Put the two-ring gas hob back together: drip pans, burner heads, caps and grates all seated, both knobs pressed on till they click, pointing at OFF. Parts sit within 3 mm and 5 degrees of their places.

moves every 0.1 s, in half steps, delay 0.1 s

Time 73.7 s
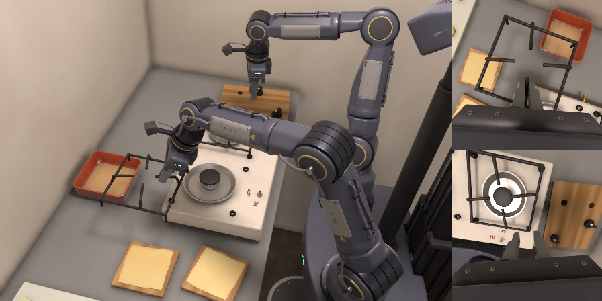C543 R530710537500600500497500600026e605639518 L474713453459591500499500600006e558641403

L629468550
L627478547
L610514541
L582552530
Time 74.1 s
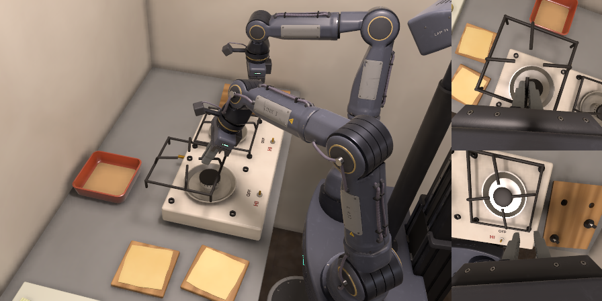C543 R530710537499600500497500600026e605639518 L498708463459591500499500600006e567638401

L545566515
L518558505
L504534499
hold
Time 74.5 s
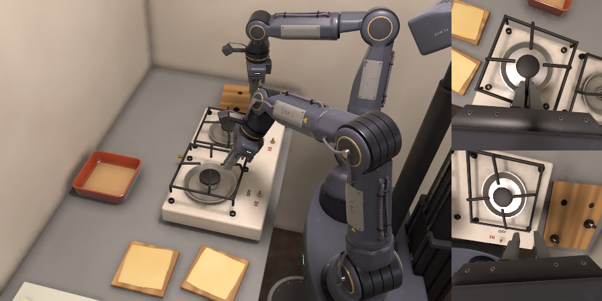C543 R529710537499600500497500600026e605639518 L509720467459591500499500600006e570637405

hold
hold
hold
hold
L500506497500498503500
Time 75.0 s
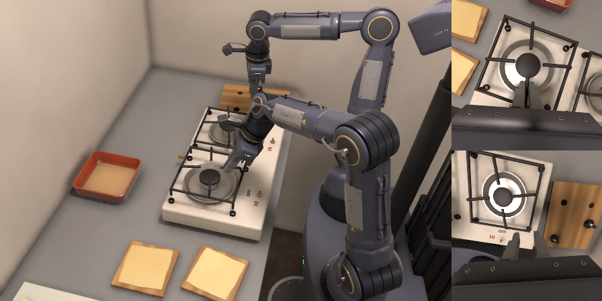C543 R530710537499600500497500600026e605639518 L509722467459591500499500600006e570638405

L500516497
L499520499500498503500
L500516497500498503500
L501514499
